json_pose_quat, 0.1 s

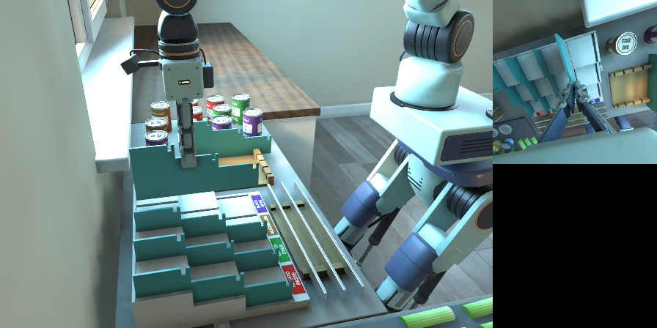R 583 116 949, -1 0 -100, -1 -100 0, 3. Base. Camera 635 792 1299, -20 -85 -48, -97 23 0
{"arm": {"position": [0.583, 0.116, 0.949], "rotation": [0.001, 1.000, -0.003, -0.004], "gripper": 0.003}, "base": [0.000, 0.000, 0.000]}

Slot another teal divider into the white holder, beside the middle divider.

{"arm": {"position": [0.583, 0.116, 0.943], "rotation": [-0.003, 1.000, -0.003, -0.003], "gripper": 0.000}}
